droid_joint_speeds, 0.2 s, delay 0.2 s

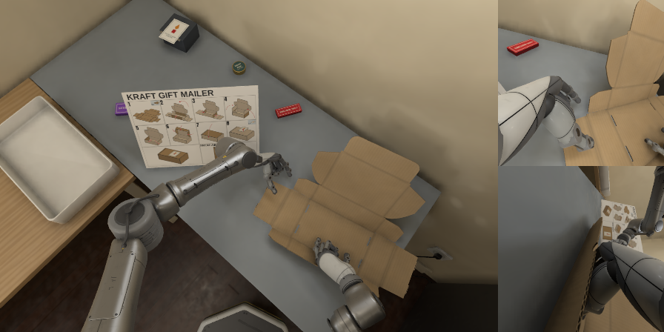R joints 15 30 -50 106 15 -40 -36, 582 -78 13, 65 -6 -75, 10 100 1, 57, tips 10 1 134, 12 100 135, 7 47 79, -11 44 71. L joints 51 39 -57 63 105 -46 22, 717 158 56, -37 -69 -62, -92 20 34, 52, tips 11 -4 134, 17 -97 136, 7 -47 80, -11 -44 72. Torso joints 835. Base. Camera 394 119 1026, 32 16 -93, 42 -91 -2

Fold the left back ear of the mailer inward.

[0.00, 0.00, 0.00, 0.00, 0.00, 0.00, 0.00, 0.43, 0.000, 0.000, 0.000, 0.000, 0.000, 0.000, 0.000, 0.000, 0.000, 0.000, 0.000, 0.000, 0.00, 0.00, 0.00, 0.00, 0.00, 0.00, 0.00, 0.50, 0.000, 0.000, 0.000, 0.000, 0.000, 0.000, 0.000, 0.000, 0.000, 0.000, 0.000, 0.000, 0.000, 0.000, 0.000, 0.00]
